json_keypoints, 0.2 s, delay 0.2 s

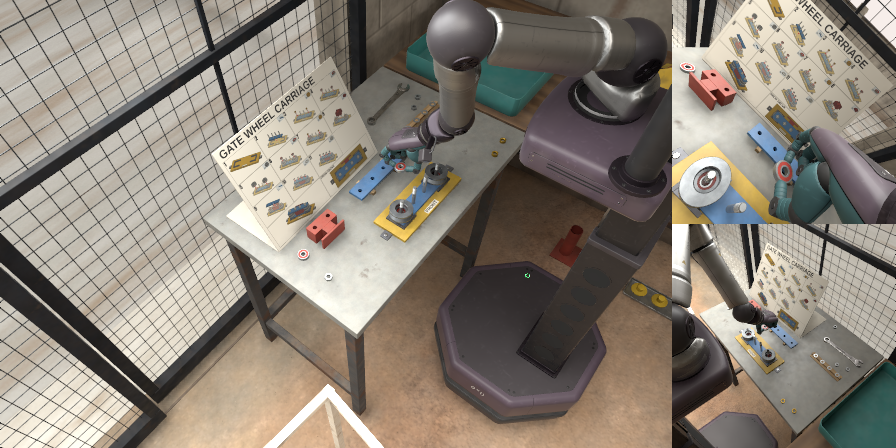R 413 160 899, 0 0 -100, 98 22 0, 14, tips 17 26 107, 18 66 108, 6 45 63, -10 43 56, -22 42 51. Base. Camera -75 898 1883, 42 -42 -81, -76 -65 -6
{"arm": {"points": [412.7, 160.6, 1019.2, 396.6, 156.6, 899.1, 429.9, 164.0, 899.3], "thumb": [17.1, 26.3, 107.0], "index": [17.9, 65.6, 108.2], "middle": [6.3, 45.1, 62.9], "ring": [-10.1, 43.2, 55.7], "little": [-21.9, 41.6, 51.3]}, "base": [0.0, 0.0, 0.000]}

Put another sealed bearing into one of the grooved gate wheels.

{"arm": {"points": [362.0, 223.6, 1018.4, 352.4, 220.8, 898.4, 371.7, 226.1, 898.4], "thumb": [18.3, 41.7, 100.2], "index": [20.4, 50.1, 100.2], "middle": [6.3, 44.4, 62.6], "ring": [-10.4, 42.6, 55.9], "little": [-21.3, 41.1, 51.7]}, "base": [0.2, 0.2, 0.000]}
